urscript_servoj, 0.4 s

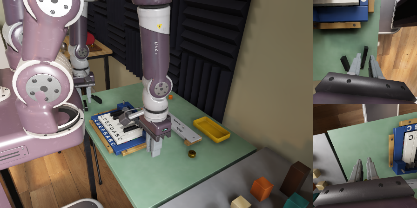R joints 12 16 36 123 2 5 -15, 303 -241 79, 0 0 -100, -1 100 0, 16. L joints 9 6 59 122 0 -6 69, 234 216 44, -1 0 -100, -98 20 1, 26. Torso joints 702. Base. Camera 16 -668 541, 48 71 -50, 84 -54 5
servoj([0.2143, 0.2773, 0.6230, 2.1491, 0.0374, 0.0935, -0.2643]) # right
rq_move(212) # right
servoj([0.1560, 0.0972, 1.0289, 2.1311, 0.0056, -0.1096, 1.2086]) # left
rq_move(184) # left
set_torso([0.702])
set_base([0.000, 0.000, 0.0000])

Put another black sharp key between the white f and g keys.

servoj([0.2144, 0.2721, 0.6197, 2.1525, 0.0353, 0.0991, -0.2625]) # right
servoj([0.1547, 0.1814, 1.0378, 2.0972, -0.0032, -0.1705, 1.2191]) # left
set_torso([0.700])
set_base([0.000, 0.000, -0.0001])
